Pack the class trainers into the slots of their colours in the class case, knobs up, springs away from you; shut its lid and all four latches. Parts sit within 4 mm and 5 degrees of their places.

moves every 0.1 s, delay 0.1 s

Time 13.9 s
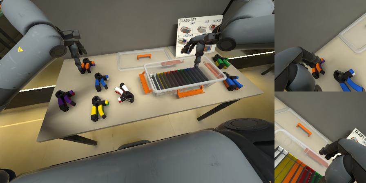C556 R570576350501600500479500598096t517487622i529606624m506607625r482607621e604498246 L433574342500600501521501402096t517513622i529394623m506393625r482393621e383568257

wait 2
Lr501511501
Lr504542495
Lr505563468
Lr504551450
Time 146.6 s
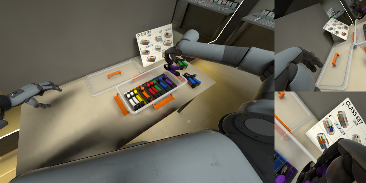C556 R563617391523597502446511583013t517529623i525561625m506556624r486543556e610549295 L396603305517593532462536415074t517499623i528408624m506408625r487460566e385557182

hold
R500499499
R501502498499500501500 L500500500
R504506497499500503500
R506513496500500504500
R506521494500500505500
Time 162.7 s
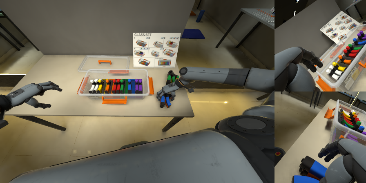C556 R554655331497596474400500509080t517499624i528596625m506597625r487540566e616554286 L396603305517593532462536415074t517499623i528408624m506408625r487460566e385558182

Rt500503500m500496500e500501500
Rt500503500i500498500m500496500
Rt499503500i500498500m500495500
Rt499503500i500498500m500495500
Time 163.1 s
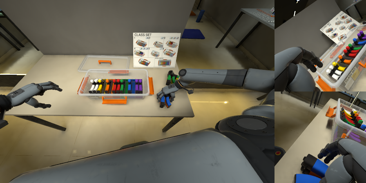C556 R555655331497597474400500509073t517503624i528593625m506592625r487540566e616554286 L396603305517593532462536415074t517499623i528408624m506408625r487460566e385558182

Rt500503500i500498500m500495500
Rt500503500i500498500m500495500
Ri500498500m500495500
Rt500503500i500498500m500495500
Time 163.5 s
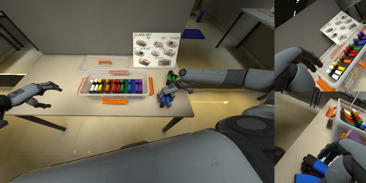C556 R555655331497597474400500509065t517506624i528591625m506585625r487540566e617554286 L396603305517593532462536415074t517499623i528408624m506408625r487460566e385558182

Ri500498500m500495500
Rt500503500i500497500m500495500
Rt500498500m500500499
Ri500498500
Ri500497500
hold
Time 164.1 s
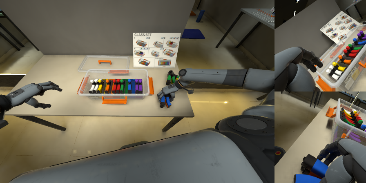C556 R555655331497597474400500509062t517506624i527586625m506583624r487540566e617554286 L396603305517593532462536415074t517499623i528408624m506408625r487460566e385558182

Rt500498500i500497500
hold
Ri500497500
Rt500499500i500497500
Rt500499500i500497500
